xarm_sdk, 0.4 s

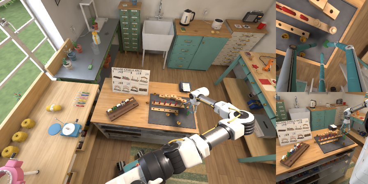R 308 -698 113, -1 1 -100, -63 -78 0, 42, tips 0 -28 200, 24 13 199, -24 14 199. Base. Camera 51 -29 1174, 51 -23 -83, -40 -91 0
arm.set_servo_cartesian([308.3, -697.8, 112.6, -180.0, 0.7, -39.1])
arm.set_gripper_position(205)
arm.move_thumb(0.0, -27.8, 199.7)
arm.move_index(23.8, 13.4, 199.4)
arm.move_middle(-23.6, 13.8, 199.2)
base.move(0.0, 0.0, 0.0)

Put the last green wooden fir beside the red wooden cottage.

arm.set_servo_cartesian([290.4, -723.2, 95.1, -180.4, 0.2, -47.2])
arm.move_thumb(0.0, -28.0, 199.0)
arm.move_index(23.9, 13.4, 199.4)
arm.move_middle(-23.6, 13.5, 198.8)
base.move(0.0, 0.1, 0.0)
